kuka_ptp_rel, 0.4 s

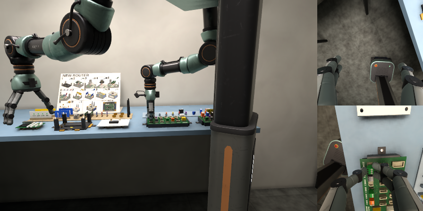R joints -14 -1 95 -4 -81 57, 335 -240 57, 1 -4 -100, 55 -84 4, 10, tips 0 -14 145, 12 13 147, -12 13 147. L joints 24 0 69 0 -93 90, 545 238 155, 0 0 -100, 0 -100 0, 126, tips 0 75 145, 12 -74 147, -12 -74 147. Torso joints 937. Base. Camera -186 606 334, 48 -85 -21, -87 -49 -1

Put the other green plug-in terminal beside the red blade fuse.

R: PTP_REL {A1 0.02, A2 0.24, A3 -0.23, A4 0.62, A5 0.34, A6 -1.39}
R: GRIP(0.0)
